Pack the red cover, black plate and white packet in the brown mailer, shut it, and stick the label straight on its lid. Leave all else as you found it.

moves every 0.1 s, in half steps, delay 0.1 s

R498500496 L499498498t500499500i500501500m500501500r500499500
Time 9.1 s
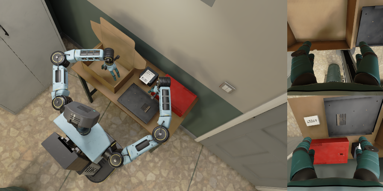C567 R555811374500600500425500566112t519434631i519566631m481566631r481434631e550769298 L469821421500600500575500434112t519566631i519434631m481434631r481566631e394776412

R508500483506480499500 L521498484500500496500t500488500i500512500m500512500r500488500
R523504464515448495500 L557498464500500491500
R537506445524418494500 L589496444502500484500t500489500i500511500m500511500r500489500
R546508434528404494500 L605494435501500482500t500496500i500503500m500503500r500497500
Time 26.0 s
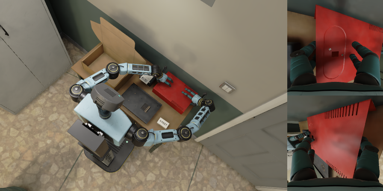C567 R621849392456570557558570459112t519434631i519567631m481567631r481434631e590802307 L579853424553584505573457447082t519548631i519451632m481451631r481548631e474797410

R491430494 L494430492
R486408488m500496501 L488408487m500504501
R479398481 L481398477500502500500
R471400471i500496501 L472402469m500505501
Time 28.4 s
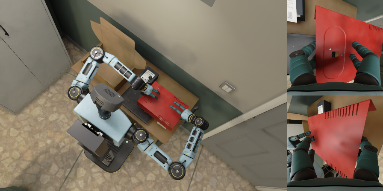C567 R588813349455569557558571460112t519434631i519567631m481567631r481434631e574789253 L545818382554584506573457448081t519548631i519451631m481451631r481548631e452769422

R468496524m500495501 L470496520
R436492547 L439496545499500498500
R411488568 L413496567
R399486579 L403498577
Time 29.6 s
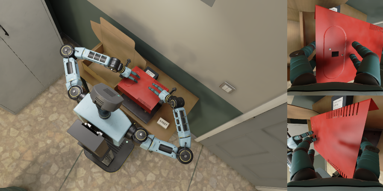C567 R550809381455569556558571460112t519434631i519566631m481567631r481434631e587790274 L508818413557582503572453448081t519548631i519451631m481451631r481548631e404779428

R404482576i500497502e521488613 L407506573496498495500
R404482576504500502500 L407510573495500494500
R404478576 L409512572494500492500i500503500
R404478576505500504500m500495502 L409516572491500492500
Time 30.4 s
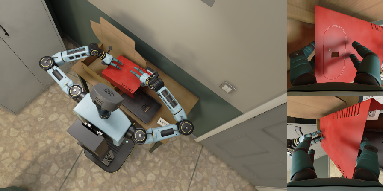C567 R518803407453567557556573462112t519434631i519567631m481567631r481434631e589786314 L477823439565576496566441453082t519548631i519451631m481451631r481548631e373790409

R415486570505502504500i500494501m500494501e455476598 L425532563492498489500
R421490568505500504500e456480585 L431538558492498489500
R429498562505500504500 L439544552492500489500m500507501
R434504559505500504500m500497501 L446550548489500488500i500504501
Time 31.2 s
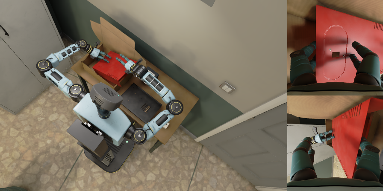C567 R493803429451563560554576464112t519434631i519565631m481564631r481434631e575781342 L455839458576564488556426461080t519548631i519452631m481452631r481548631e368792403

R480528520m500499501 L486550515496500495500
R488530511504500502500i500499501 L495546506498500497500i500502500
R495530506 L498538501m500505501
R497528500 L500532497
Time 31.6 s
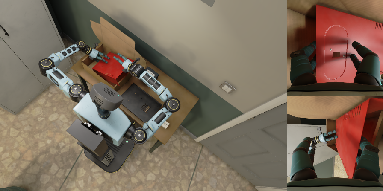C567 R489808434449561561552578465112t519434631i519565631m481566631r481434631e571783346 L453848461578560486553423463080t519548631i519452631m481452631r481549631e370793406

R499518498 L500520497i500501500
R499508496501500502500i500498501m500498501
Lm500503500
Rm500498500 Li500499500r500498501
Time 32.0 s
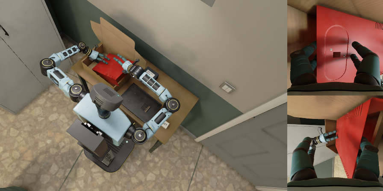C567 R489811434449561561552578465112t519434631i519567631m481566631r481434631e571785347 L453851461579560486552423464079t519548631i519453631m481454632r481550630e371793407

Lm500501500
L500498497500500500500r500497502
L500498497m500499499r500496501
Rm500498501
Ri500496501 Lm500499500
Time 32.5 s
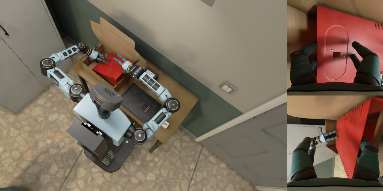C567 R489811434449560561552578465112t519434631i519567631m481566631r481434631e571786347 L453851461579560485552423464080t519548631i519452631m481453631r481550631e371793407

L500498497500500500500m500499500r500496501
Lm500499500
Lm500499500
Lr500496500
hold
Rm500499501 Lt500513500i500487500m500485499r500510500
L502502499502500503500t500517500i500482500m500479499r500518500
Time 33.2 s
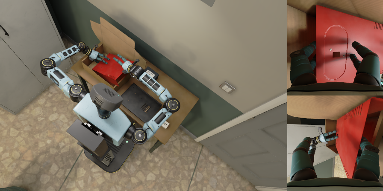C567 R489811434449560561552578466112t519434631i519565631m481565631r481434631e571786347 L453851461579560485552422464081t519549631i519452631m481451631r481549631e371794407

Ri500498501 Lm500483499r500520498
Rm500499500 Lt500507499m500493499
Lm500499500r500503499
Ri500499501 L500498497500498500500
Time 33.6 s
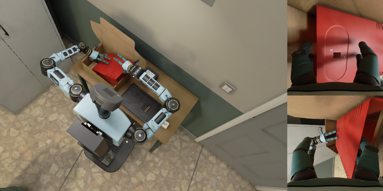C567 R489811434449560561552578465112t519434631i519565631m481565631r481434631e571786347 L453851461578561486553423463112t519566631i519434631m481433630r481568630e371794407

Rm500500499 Lr500498501
Rm500501500
Ri500498500 L499498498
hold
L497494500
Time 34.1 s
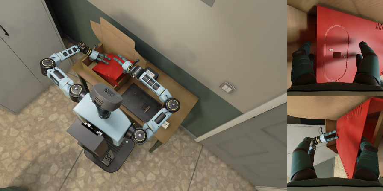C567 R489811434449560561551578465112t519434631i519566631m481566631r481434631e571786347 L453851461578561486553423464112t519566631i519434631m481433631r481567631e371793407

L496490501
Rm500498501 L491478504
R500498497 L488464507
R492502503i500499501 L486454508501502502500
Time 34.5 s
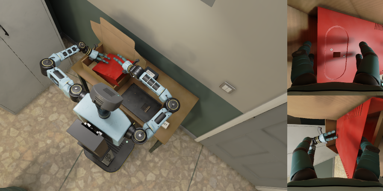C567 R489811434449560561551579466112t519434631i519566631m481567631r481434631e571786347 L452850462578561486553423464112t519566631i519434631m481433631r481566631e371793407

R478508514 L484448509505502504500
R465514523m500498500 L486446508510504510500
R459518528 L488446507516506515500
R460520527 L490444503524508522500m500505502
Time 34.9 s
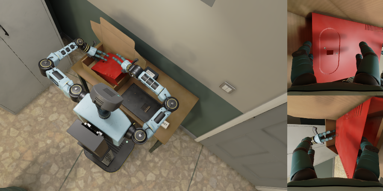C567 R486812436449561561552578466112t519434631i519566631m481567631r481434631e569786349 L449842464577563487555426462112t519566631i519434631m481430629r481566631e370792405

R463522524 L491444502527508527500
R471528519 L491446502531510529500
R481534511 L491446502533510531500
R494542502 L491446502533510531500
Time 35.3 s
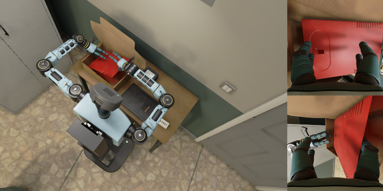C567 R479816441449561561552578465112t519434631i519566631m481565631r481434631e563788354 L447833465566575494562441449112t519566631i519434631m481434631r481566631e369791404

R505548494 L493444500533510531500
R511552487m500500501 L494454499526508525500
R512556486 L496472498
R513554488499500498500 L499488498
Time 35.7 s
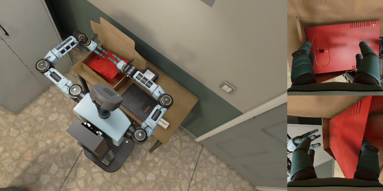C567 R479825441449560561551579466112t519434631i519566631m481566631r481434631e563792354 L445824466552585506567464436112t519566631i519434631m481434631r481566631e369790404

R509552488496500495500m500499500 L499496498501500502500
R508542491493500490500
R504532492489500486500
R502524493486500481500 L502498496
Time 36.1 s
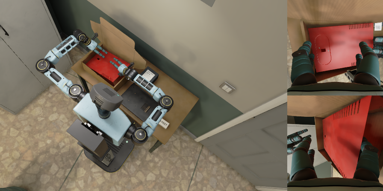C567 R481834440450562560553577464112t519434631i519566631m481566631r481434631e564796353 L445823466549587508568467434112t519566631i519434631m481434631r481566631e369790404

R501518494485500479500i500499500
R500514497485502479500
R499510498485500479500
R499510498485500479500m500499501
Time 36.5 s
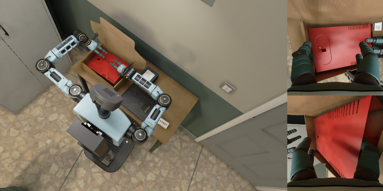C567 R482838439458572554561567458112t519434631i519566631m481566631r481434631e560793356 L445823466549587508568467434112t519566631i519434631m481434631r481566631e369790404

R498508497485500479500
R496506498486500481500
R497504500486502481500
R499496498488500484500i500500501
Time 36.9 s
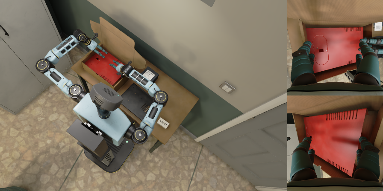C567 R481841439467582547568555453112t519434631i519566631m481567631r481434631e554790359 L445823466549587508568467434112t519566631i519434631m481434631r481566631e369790404

R500480497492500489500i500501500
R504454495495500494500 L508516491
R508430491m500500499 L520546480
R520420480 L533574471
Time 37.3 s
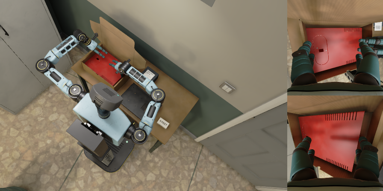C567 R481838439473587542572547449112t519434631i519566631m481566632r481434631e550787361 L445824466549587508568467434112t519566631i519434631m481434631r481566631e369790404

R533422463e535454477 L538588467
R550434446e556460464 L533574471
R562448432e568472455 L520544480
R557464436e562486457
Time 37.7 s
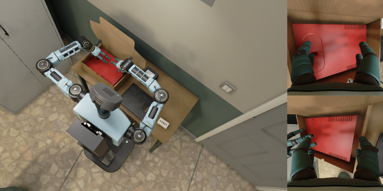C567 R486825435474587543572547449112t519434631i519566631m481566631r481434631e556780358 L451837462549587508568467434112t519566631i519434631m481434631r481566631e369791404

R536480458
hold
hold
R500500497
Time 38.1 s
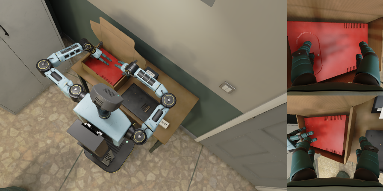C567 R493820427474587543572547449112t519434631i519566631m481566631r481434631e564778352 L452839461549587508568467434112t519566631i519434631m481434631r481566631e369791404

hold
hold
hold
hold
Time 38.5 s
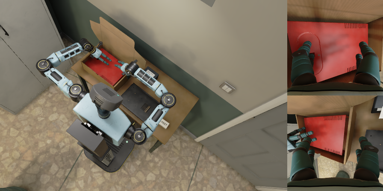C567 R493821427474587542572547449112t519434631i519566631m481566631r481434631e564778351 L452839461549587508568467434112t519566631i519434631m481434631r481566631e369791404

R502500496 L502498496
R505500496
hold
hold
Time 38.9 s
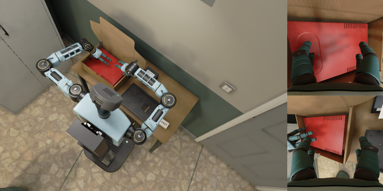C567 R494821427474587542572546449112t519434631i519566631m481566631r481434631e564778351 L452839461549587508568467434112t519566631i519434631m481434631r481566631e369791404

hold
hold
R537500470 L496514498
R575500443 L492530496
R608500421 L494538495
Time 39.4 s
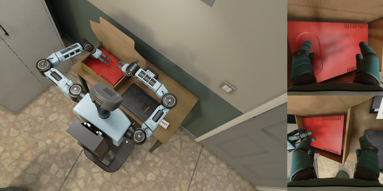C567 R497821425474587542572546449112t519434631i519566631m481566631r481434631e566778350 L451841461549587508568467434112t519566631i519434631m481434631r481566631e369791404

R614500416 L500532493
R614502416 L501520494
R611504418 L504510495
R611504418e555514382 L507502492
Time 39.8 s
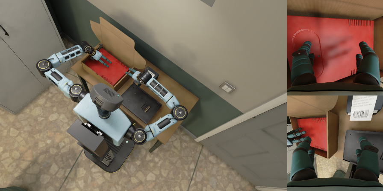C567 R516821411474586543572547449112t519434631i519566631m481566631r481434631e581780334 L451846460549587508568467434112t519566631i519434631m481434631r481566631e368791404

R612502415 L513500488
R614502416 L517498485
R614502416 L518498484
R614502416 L518498487m500504502
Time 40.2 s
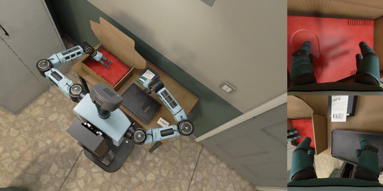C567 R535821397474586543572547449112t519434631i519566631m481566631r481434631e590783312 L453846459549587508568468434112t519566631i519434631m481430629r481566631e369791404

R613502417 L516498491m500505503
R613502417 L512494496m500506503
R613504417 L507484500m500507503
R613504417 L505462494m500508503
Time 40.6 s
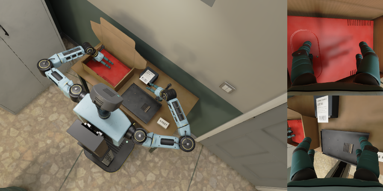C567 R554822383473586543572547449112t519434631i519566631m481566631r481434631e591787290 L455846458549587508568468434112t519566631i519434631m481431630r481566631e369792405

R614502416 L505438484m500507503
R614502416 L509412468m500503501
R608502421 L510402460m500499499
R576502444 L507424470m500497499
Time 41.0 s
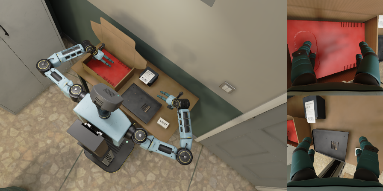C567 R574822369473586543572547449112t519434631i519566631m481566631r481434631e586789272 L457835455549587508568468434112t519566631i519434631m481437633r481566631e369791404

L503460483m500497499
R510500490 L501488494
hold
hold
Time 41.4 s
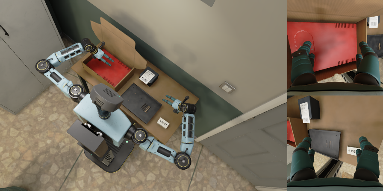C567 R581823364473587542572547449112t519434631i519566631m481566631r481434631e584790267 L458827452549587508568468434112t519566631i519434631m481434632r481566631e368790404

hold
hold
R499498498
R498498501 L497500500
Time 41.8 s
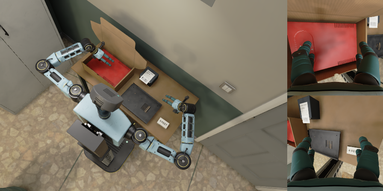C567 R581823364474587542572547449112t519434631i519566631m481566631r481434631e584790267 L458827452549587508568467434112t519566631i519434631m481434631r481566631e368790404

hold
hold
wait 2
Lt500501500i500498499m500498499r500501499
Lt500509496i500491495m500491495r500509495
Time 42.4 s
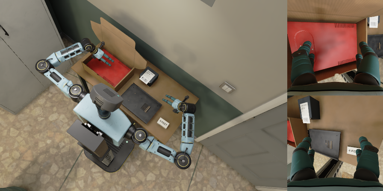C567 R581823364474587542572547449112t519434631i519566631m481566631r481434631e584790267 L457827452549587508568467434112t519566631i519434631m481434631r481566631e368790404

Lt500519490i500481489m500481489r500519489
Lt500524484i500476484m500476484r500524484
Lt500519485i500479485m500479485r500521485
Lt500511491
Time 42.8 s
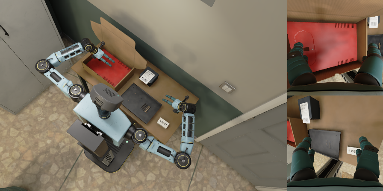C567 R581823364474587542572547449112t519434631i519566631m481566631r481434631e584790267 L457827452549587508568467434112t519587619i519415620m481415620r481585620e368790404

Li500494495r500506495
hold
hold
R536500471 L528498467505518506500t500486509i500513509m500513509r500487509
R566502449 L560498436509538513500
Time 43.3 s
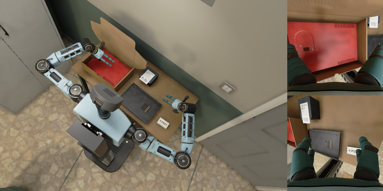C567 R581823364474587542572547449112t519434631i519566631m481566631r481434631e584790267 L457827452549587508568467434112t519595613i519406613m481406613r481594613e368790404

R566502449 L584498411513554518500i500512507m500512507r500488507
R539502469e492502486 L592498405513558518500t500500499i500504502m500504502r500496502e563490565
L590500406511560519500t500492505i500516508m500516508r500484508
L587502409511558519500t500496502i500504502m500504502r500496502
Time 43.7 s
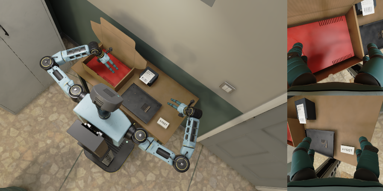C567 R590823357473587542572547449112t519434631i519566631m481566631r481434631e581790263 L469827440542591502551478417112t519582621i519418621m481419622r481581621e375790412

L587508409510558517500t500499500i500499499m500499499r500501499
L588512408512558516500t500503498
L588518408512558516500e621484557
L586522407512556516500i500498499r500502499
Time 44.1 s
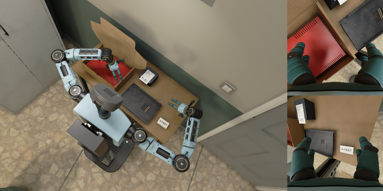C567 R590823357474587542572547449112t519434631i519566631m481566631r481434631e581790263 L484829424531595495521488403112t519579622i519422623m481422623r481578623e392787424

L584528408512556516500
L585534410511556514500
L584540411511556514500
L584544411511554514500
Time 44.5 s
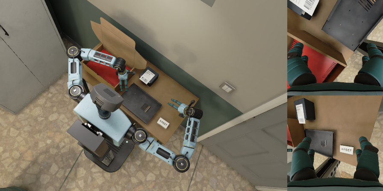C567 R590823357474587542572547449112t519434631i519566631m481566631r481434631e581790263 L499834408519598494488496401112t519580622i519420622m481420622r481580622e415785431

L584548411512554516500
L582550412512554516500e649504470
L580556416511550514500e638506458
L573564424508544511500e625520450
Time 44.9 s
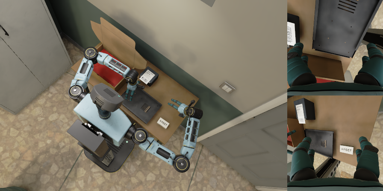C567 R590823357474587542572547449112t519434631i519566631m481566631r481434631e581790263 L514842393506600497457500410112t519580622i519419622m481420622r481580622e442786429

Re501500502 L561582438505530506500e597536453
L546592454
L527574475502506499500
L512538489
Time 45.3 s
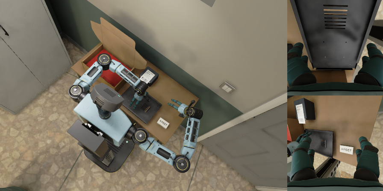C567 R591823357474587542572547449112t519434631i519566631m481566631r481434631e581790263 L526855381499600500439500421112t519580622i519419622m481420622r481580622e461790421

L502512499
hold
hold
hold
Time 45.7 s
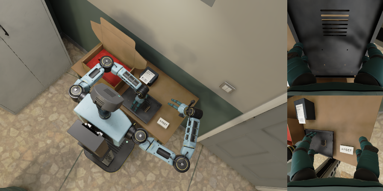C567 R590823357474587542572547449112t519434631i519566631m481566631r481434631e581790263 L527860380500600500438500421112t519580622i519419622m481420622r481580622e463793420

hold
R496498501 L497498502
hold
L497500502
L497500502
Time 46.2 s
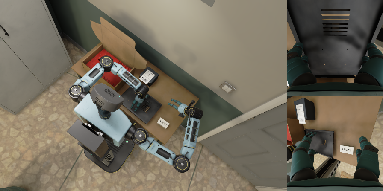C567 R590823357474587542572547449112t519434631i519566631m481566631r481434631e581790263 L527860380500600500438500421112t519580622i519419622m481420622r481580622e463793420

hold
hold
hold
L497510500
L496524498
